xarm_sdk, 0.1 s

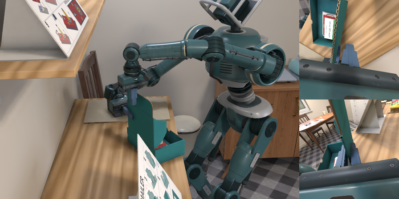R 543 -54 938, -1 98 -18, 100 1 0, 10. L 583 13 1041, 0 -2 -100, 100 0 0, 0. Base. Camera 1248 1180 1670, -49 -77 -42, -84 54 -2
right.set_servo_cartesian([543.3, -54.1, 938.1, 179.7, -79.8, 90.9])
right.set_gripper_position(76)
left.set_servo_cartesian([582.8, 13.5, 1041.1, 179.8, 1.4, 90.1])
left.set_gripper_position(0)
base.move(0.0, 0.0, 0.0)

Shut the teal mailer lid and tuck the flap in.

right.set_servo_cartesian([543.3, -54.2, 938.2, 179.9, -79.6, 90.7])
right.set_gripper_position(41)
left.set_servo_cartesian([574.5, -25.0, 1046.8, 179.6, -0.2, 90.1])
base.move(0.0, 0.2, 0.0)
